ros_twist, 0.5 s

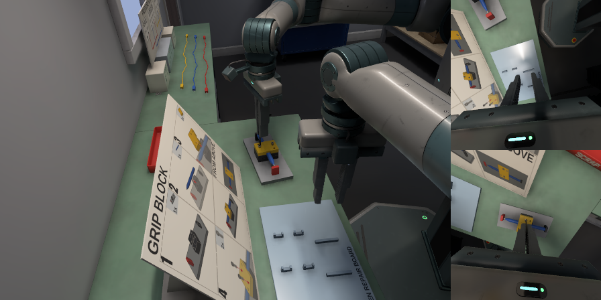R 586 115 105, 0 0 -100, 52 -85 0, 3. L 427 361 142, 0 0 -100, -99 -15 0, 30. Base. Camera 498 778 597, 22 -74 -64, -97 -21 -9

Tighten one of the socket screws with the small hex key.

right_twist: {linear: {x: 0.003, y: 0.013, z: 0.000}, angular: {x: 0.00, y: 0.00, z: -2.03}}
right_gripper: {position: 0.000}
left_twist: {linear: {x: 0.000, y: 0.000, z: 0.000}, angular: {x: 0.00, y: 0.00, z: 0.00}}
left_gripper: {position: 0.030}
cmd_vel: {linear: {x: 0.000, y: 0.000}, angular: {z: 0.000}}
